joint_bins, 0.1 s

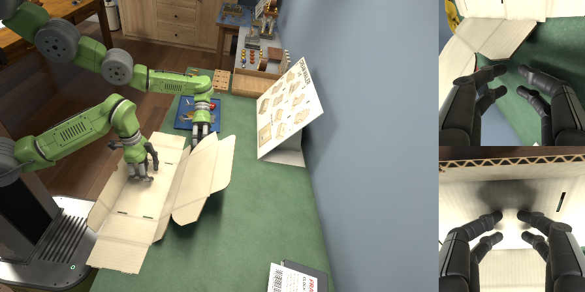R joints -33 0 38 74 37 -126 -12, 499 39 843, 23 -1 -97, 4 100 0, 19, tips 19 -20 146, 18 15 146, -18 22 147, -18 -22 146. L joints 17 45 5 32 91 -110 -78, 661 166 859, 16 -81 -56, 12 58 -80, 14, tips 19 15 147, 18 -15 147, -18 -15 146, -18 15 147. Torso joints 699. Base. Camera 716 -443 1495, 1 71 -70, 99 10 12

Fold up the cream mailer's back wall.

143 125 131 131 151 121 124 0 128 135 125 128 118 123 128 118 124 128 138 124 128 129 126 127 128 130 125 28 128 128 128 128 128 128 128 128 128 128 128 128 130 128 128 128
